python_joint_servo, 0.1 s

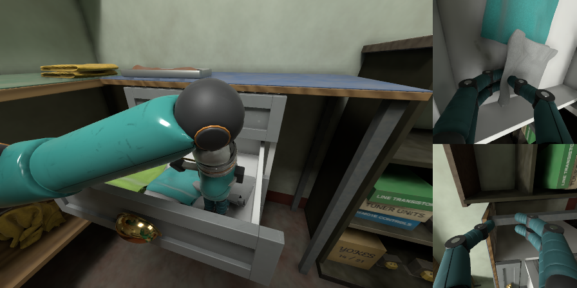R joints 2 9 18 130 46 -20 151, 465 -336 744, 100 4 -7, -7 0 -100, 34, tips 0 -26 145, 12 25 146, -12 25 146. L joints 52 32 -48 125 13 -105 -112, 414 87 608, 39 3 -92, 92 0 39, 5, tips 0 13 145, 12 -9 147, -12 -10 146. Torso joints 327. Base. Head 17 29. Camera 175 27 874, 84 26 -48, 29 -96 0
right.servo_j([0.032, 0.149, 0.307, 2.272, 0.803, -0.345, 2.632])
right.gripper.move(0.034)
right.move_thumb(0.000, -0.026, 0.145)
right.move_index(0.012, 0.025, 0.146)
right.move_middle(-0.012, 0.025, 0.146)
left.servo_j([0.904, 0.558, -0.844, 2.175, 0.228, -1.828, -1.956])
left.gripper.move(0.005)
left.move_thumb(0.000, 0.013, 0.145)
left.move_index(0.012, -0.009, 0.147)
left.move_middle(-0.012, -0.010, 0.146)
torso.move(0.327)
base.move(0.000, 0.000, 0.000)
head.move(0.299, 0.499)

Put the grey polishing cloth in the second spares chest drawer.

left.servo_j([0.914, 0.552, -0.822, 2.164, 0.274, -1.844, -1.966])
left.gripper.move(0.026)
left.move_thumb(0.000, 0.023, 0.145)
left.move_index(0.012, -0.022, 0.147)
left.move_middle(-0.012, -0.021, 0.146)
